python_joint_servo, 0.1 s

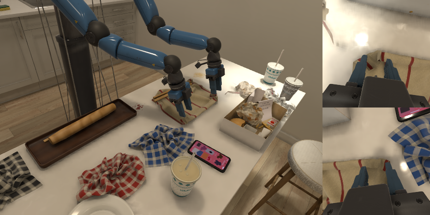R joints -24 40 47 2 -63 22, 683 63 985, 35 20 -92, 6 -98 -19, 40. L joints 11 30 64 4 -74 -12, 685 321 984, 36 0 -93, -1 -100 0, 40. Torso joints 838. Base. Camera 1045 -562 1560, -49 61 -63, 73 68 9
right.servo_j([-0.421, 0.693, 0.820, 0.042, -1.106, 0.380])
right.gripper.move(0.040)
left.servo_j([0.200, 0.532, 1.111, 0.078, -1.287, -0.215])
left.gripper.move(0.040)
torso.move(0.838)
base.move(0.000, 0.000, 0.000)

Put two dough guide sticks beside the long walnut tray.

right.servo_j([-0.447, 0.633, 1.027, 0.016, -1.319, 0.429])
left.servo_j([0.201, 0.492, 1.278, 0.059, -1.479, -0.205])
